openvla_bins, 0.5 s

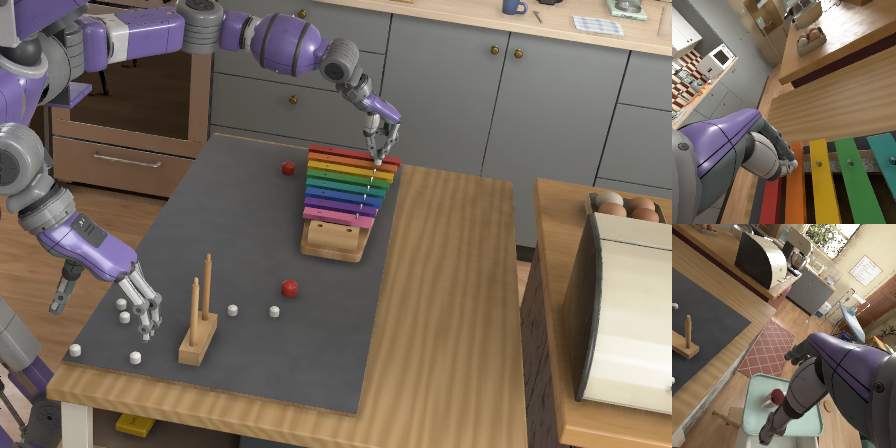R -279 108 1142, -12 87 48, 98 17 -7, 96, tips 15 -12 123, 21 106 124, 4 106 125, -13 107 122. L 88 -152 1994, -11 87 48, -95 4 -30, 0, tips 15 -39 124, 24 -52 126, 6 -53 125, -10 -40 66. Base. Camera 1767, 12 -87 -48

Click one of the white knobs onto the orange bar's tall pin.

128 128 128 128 128 128 255 128 128 128 128 128 128 128 128 128 128 128 128 126 139 135 128 128 128 1 129 124 126 127 131 127 128 129 126 128 128 126 128 128 128
